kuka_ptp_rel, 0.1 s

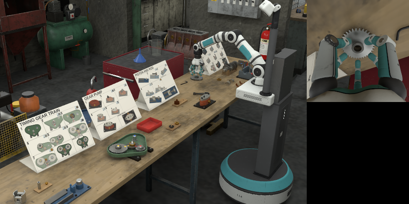R joints 10 46 73 0 61 -17, 706 -112 51, 0 0 -100, 99 12 0, 63, tips 0 -39 147, 38 -12 146, 23 32 147, -23 32 147, -38 -12 147. Torso joints 627. Base. Camera -974 2759 1247, 55 -73 -41, -80 -60 0

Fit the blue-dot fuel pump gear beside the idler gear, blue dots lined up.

PTP_REL {A1 0.00, A2 0.30, A3 0.02, A4 0.00, A5 -0.32, A6 0.00}
GRIP(57.5)
SET_thumb({thumb_x 0.0, thumb_y 3.0, thumb_z 0.0})
SET_index({index_x -2.9, index_y 1.5, index_z -0.4})
SET_middle({middle_x -2.1, middle_y -2.6, middle_z 0.0})
SET_ring({ring_x 1.6, ring_y -2.0, ring_z 0.0})
SET_little({little_x 3.0, little_y 1.0, little_z 0.0})
